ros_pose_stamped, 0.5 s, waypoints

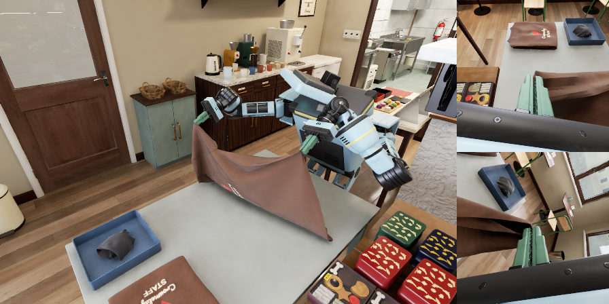R 704 -304 1175, 92 1 -39, 38 -26 89, 2. L 571 176 1192, 83 0 -55, -14 -97 -21, 2. Base. Camera 1288 586 1649, -56 -65 -51, -76 65 0
right_pose: {position: {x: 0.7038, y: -0.3043, z: 1.1749}, orientation: {x: 0.658, y: 0.510, z: 0.441, w: 0.334}}
right_gripper: {position: 0.0019}
left_pose: {position: {x: 0.5714, y: 0.1764, z: 1.1919}, orientation: {x: -0.874, y: 0.110, z: -0.470, w: 0.059}}
left_gripper: {position: 0.0024}
base: {forward: 0.0000, left: 0.0000, turn_left: 0.000}

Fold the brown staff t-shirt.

right_pose: {position: {x: 0.6767, y: -0.3331, z: 1.1840}, orientation: {x: 0.662, y: 0.515, z: 0.434, w: 0.331}}
right_gripper: {position: 0.0000}
left_pose: {position: {x: 0.4915, y: 0.1338, z: 1.2484}, orientation: {x: -0.875, y: 0.148, z: -0.454, w: 0.076}}
left_gripper: {position: 0.0012}
base: {forward: 0.0001, left: -0.0001, turn_left: -0.001}
